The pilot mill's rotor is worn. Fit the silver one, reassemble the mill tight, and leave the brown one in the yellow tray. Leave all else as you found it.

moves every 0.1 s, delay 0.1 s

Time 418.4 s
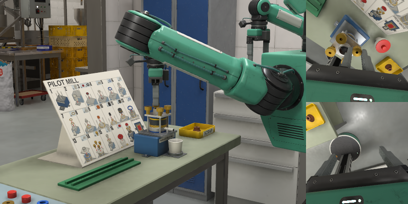C510 R609533712500600500569500572110e691512738 L501566634500600500514500599023e489502542

L500502499501557500500
L500502499501557500500
L500502499501557500500e496511501
L500502499501557500500
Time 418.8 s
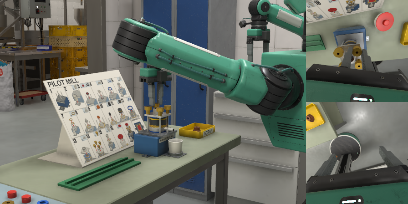C510 R609533712500600500569500572110e691512738 L501566634500600500584500554023e486507541

L500502499501557500500e497509501
L500502499500557500500
L500501499500557500500
L500501499501557500500e497509501
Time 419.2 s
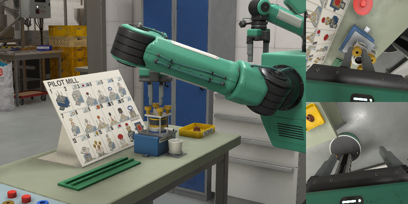C510 R609533712500600500569500572110e691513738 L501566634500600500596500473023e485510541

L500501499501557500500
L500501499500557500500e497508502
L500501499500557501500
L500501499501557501500e498506502
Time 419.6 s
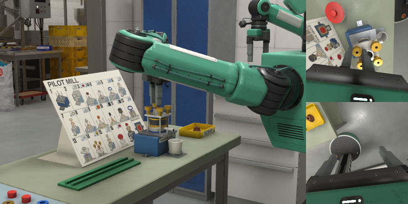C510 R609533712500600500569500572110e691513738 L500566634500600500543500410023e484514542

L500501499501557500500
L500501499501557500500
L500501499501557500500e498508501
L500501499501557500500
